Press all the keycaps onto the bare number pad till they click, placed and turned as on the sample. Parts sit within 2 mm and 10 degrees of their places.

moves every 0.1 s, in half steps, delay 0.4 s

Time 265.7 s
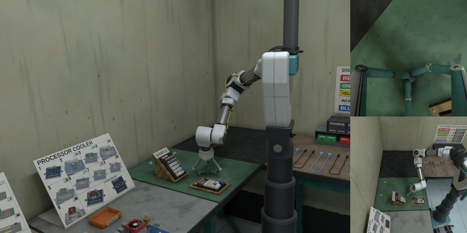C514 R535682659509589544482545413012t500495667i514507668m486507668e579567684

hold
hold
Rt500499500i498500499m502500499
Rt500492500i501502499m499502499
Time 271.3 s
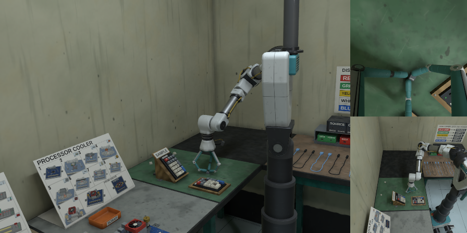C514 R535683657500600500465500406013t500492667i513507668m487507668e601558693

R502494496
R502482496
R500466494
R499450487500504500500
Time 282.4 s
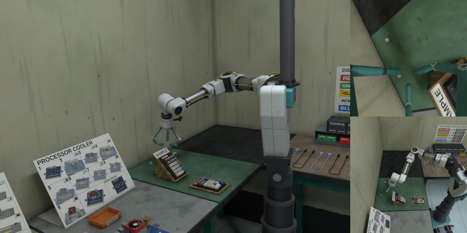C514 R478651688494594534493534406040t500474667i523513667m477513667e571564689

R434576537524480497500
R449572528520484498500
R473564515
R488550505
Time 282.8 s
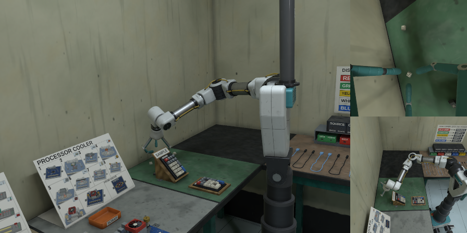C514 R462664699491587548509549413040t500474667i523513667m477513667e557571680

R497530500
hold
hold
hold
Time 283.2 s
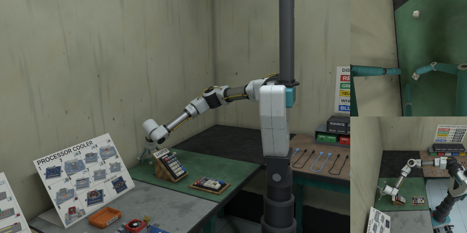C514 R454676704489582556517557419040t500474667i523513667m477513667e547580670

hold
hold
hold
R503504497t500505500i496498500m504498500
R503510497
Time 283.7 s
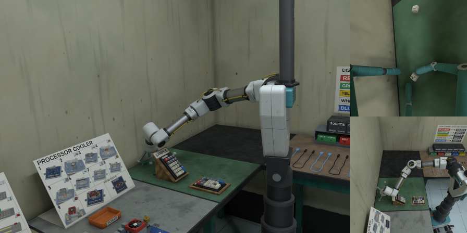C514 R453679704488582556517557420040t500474667i523513667m477513667e547582669

R501510499t500505500i496498500m504498500
R500506497t500505500i496498500m504498500
Rt500505500i496498500m504498500
Rt500505500i496498500m504497500
Rt500505500i496498500m504497500
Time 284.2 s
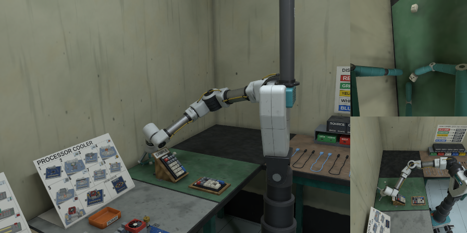C514 R453681704488582556517557420031t500479667i519511667m481511667e547583669

Rt500505500i496498500m504497500
Rt500505500i496498500m504498500
Rt500505500i501500500m500501500
Rt500505501
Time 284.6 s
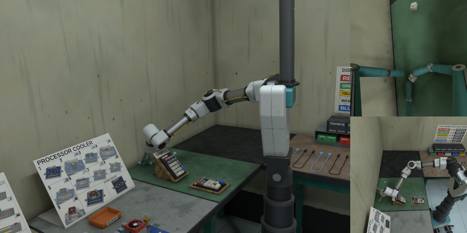C514 R453681704488582556517557420021t500484667i515509667m485509667e546584668

Rt500505500
Rt500505500
Rt500501499i498499499m502499499
Rt500500499i497499499m503498499
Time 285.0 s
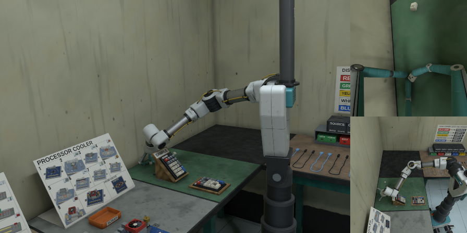C514 R453681704488582556517557420015t500491667i514508668m486507668e546584668

Rt500502500i496498500m504497500
Rt500502500i498500499m502499499
hold
R501486499
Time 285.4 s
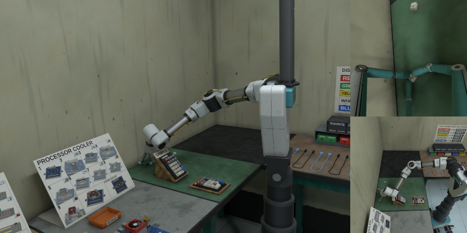C514 R453681704488582556517557420012t500495667i515508667m486508667e546584668

R501472499
R501450499
R506436497
R526434498e523458533
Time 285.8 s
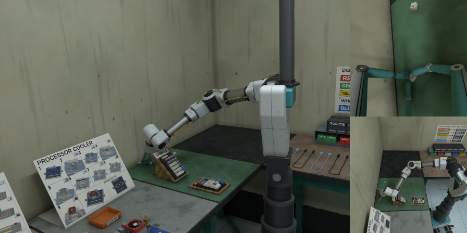C514 R453681704488582556517557420010t500497667i514507667m486506667e546584668

R550442498
R576462500
R592480502
R602492504
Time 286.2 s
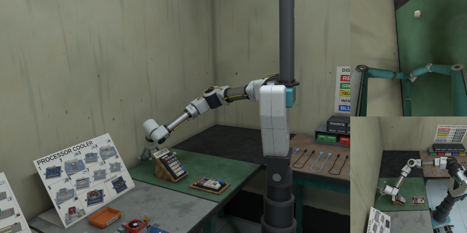C514 R454673704487582556517557420010t500497667i514508667m486506667e548580671

R606496502
R608504501e580490545
R603514500
R579538500
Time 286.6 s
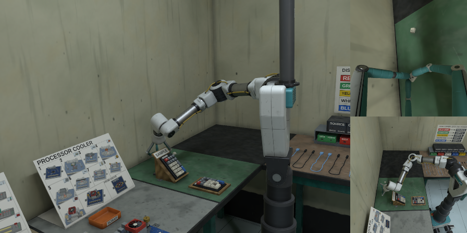C514 R467667705487582556517557420010t500497667i514508667m486506667e558573680

R551558499
R523564498
R507556496
R502534496
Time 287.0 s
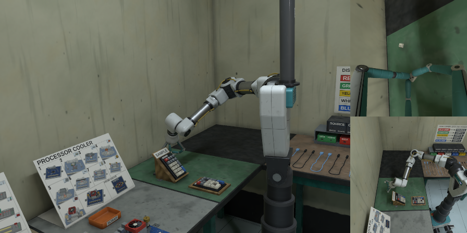C514 R485669706487582556517558420010t500497667i514508667m486506667e573572689

hold
hold
hold
hold
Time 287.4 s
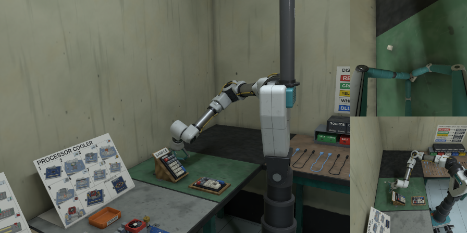C514 R490680706488582556517557420010t500497667i514508667m486506667e576577690

R501498499
R501500499
R501502499
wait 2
R500498497
hold
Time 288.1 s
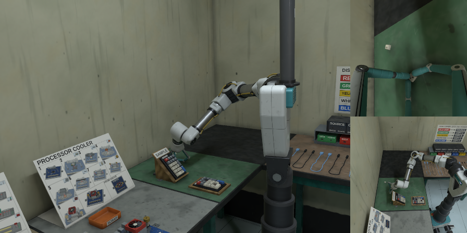C514 R490681706488582556517557420010t500497667i514508667m486506667e576578689

hold
hold
Rt500495500i500501500m500502499
Rt500486501i503503501m496504500
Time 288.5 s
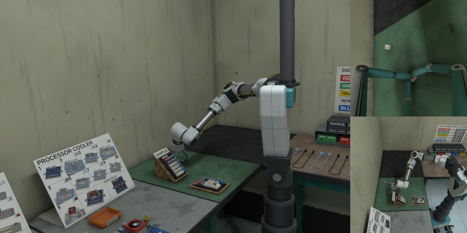C514 R490681706488582556517557420010t500497667i514507667m486507667e576578689

Rt500481501i506504501m494505500
Ri506504501
hold
hold
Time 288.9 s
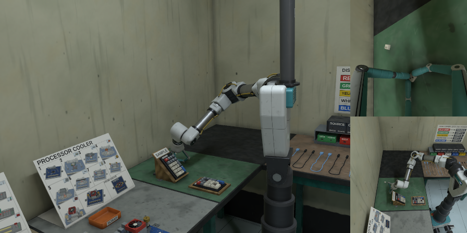C514 R490681706488582556517557420011t500496667i514507667m486507667e576578689

Rm499500501
Rm499500501
R501496499
R501494499i501501501m499501501
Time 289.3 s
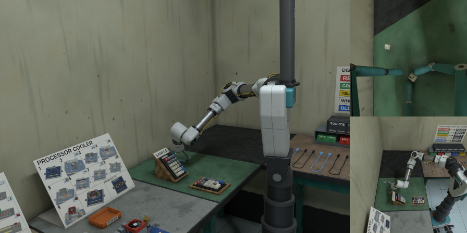C514 R490681706488582556517557420033t500477668i520511667m480511667e576578689

R501488499
R500482497m499500500
R500484497m500500499
Ri500500499
R501496499501500499500
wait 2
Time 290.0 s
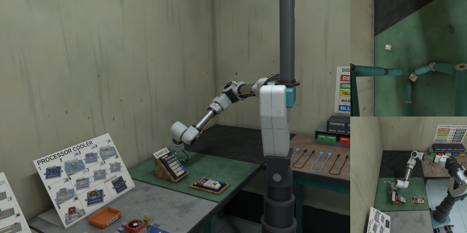C514 R490680706488582556517557420034t500477668i521512668m479512668e576577690

R501488499487500498500t500497499i502501500m498501500
R501482499473500495500
R500482503452500490500t500497500m498501500
R500492503438500486500
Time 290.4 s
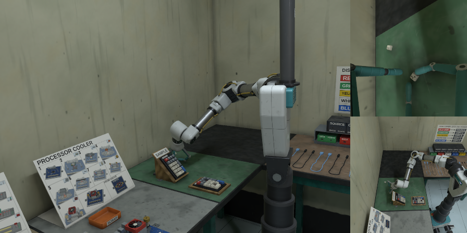C514 R490679706488582556517557420034t500477668i521512667m480512667e576577690

R500500506435500486500
R497504503440500488500
R497506500451500491500
R497508497463500493500e472506488
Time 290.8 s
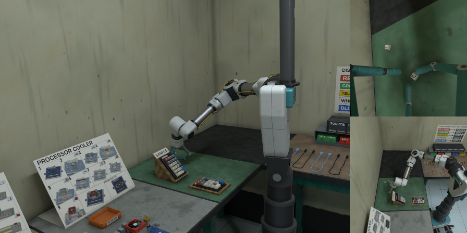C514 R490678705491589544519545413039t500474667i522513667m478513667e578574691

R500506497480500496500
hold
hold
R503496497500500500500
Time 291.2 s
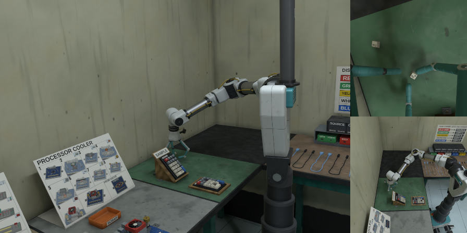C514 R490680704498600509521509403040t500473668i523513667m477513667e577573691

hold
R503498497t500503500i498499500m502499500
R504502496500498500500t500505500i496498500m504498500
R506508495500496500500t500505500m504498500
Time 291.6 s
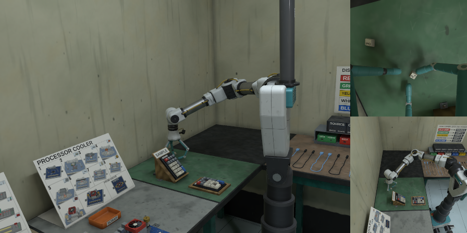C514 R490681704500600500521500402040t500473668i523513667m477513667e575573690

R504508496t500505500i496498500m504498500
R502506496t500505500i496498500m504498500
Rt500505500i496498500m504498500
Rt500505500i496498500m504498500
Rt500505500i496498500m504497500
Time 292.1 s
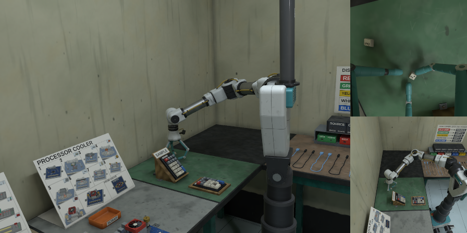C514 R491682703500600500522500402032t500478668i519511667m481511667e575573690

Rt500505500i496498500m504497500
Rt500505500i496497500m504497500
Rt500505500i501500500m500501500
Rt500505500i500501500m500501500
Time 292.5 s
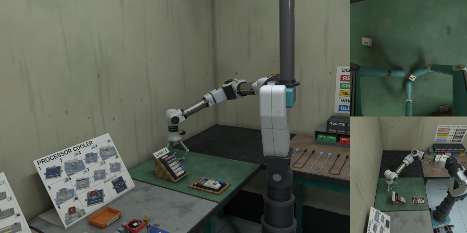C514 R491683703500600500523500403021t500484668i515509667m485509667e575574690

Rt500505500
R503498497t500505500
Rt500500499i498499499m503499499
hold
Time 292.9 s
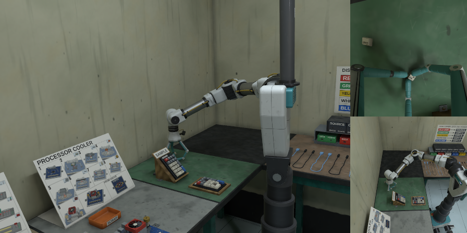C514 R491683703500600500523500403012t500492667i513507668m487507668e575574690

Rt500500499i496498499m504498499
hold
hold
hold
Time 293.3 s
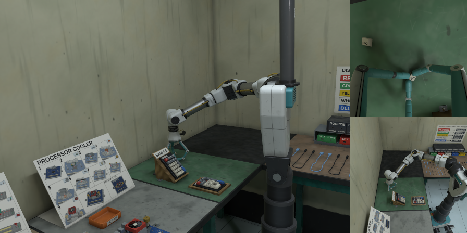C514 R491683703500600500523500403010t500496667i513508667m487507668e575574690

hold
hold
hold
hold
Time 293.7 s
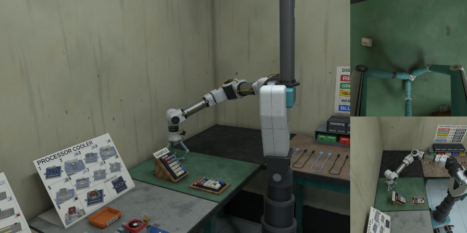C514 R491683703500600500523500403009t500496666i513507668m487506668e575574690

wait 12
R502486496
R504472493500498500500
R513462479500494500500
R525460463500488500500
R539468442500480500500
R548476428500474500500
R555484419500472500500e548486516
